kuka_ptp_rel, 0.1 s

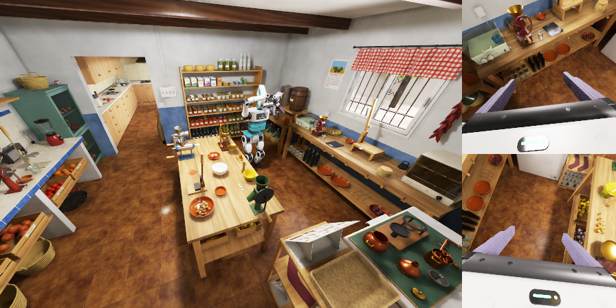R joints 152 20 -94 98 -60 93 -102, 381 -39 446, 51 0 -86, 0 -100 0, 128. L joints 7 147 55 126 -52 108 -64, 267 293 429, 36 61 -71, 86 -50 0, 128. Torso joints 371. Base. Camera 2011 -1442 1172, -75 37 -55, 43 90 1

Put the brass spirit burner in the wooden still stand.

SET_base({forward 12.2, left 0.0, turn_left -0.01})
